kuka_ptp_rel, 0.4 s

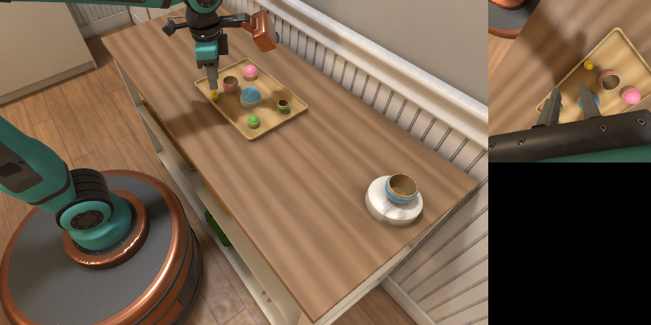R joints 3 -14 123 -1 71 27, 492 -28 110, 0 -1 -100, 50 86 -1, 30. Camera 247 -629 610, 28 54 -80, 85 -52 -5

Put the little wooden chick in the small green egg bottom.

PTP_REL {A1 -3.29, A2 1.86, A3 2.33, A4 -0.05, A5 -4.26, A6 6.99}
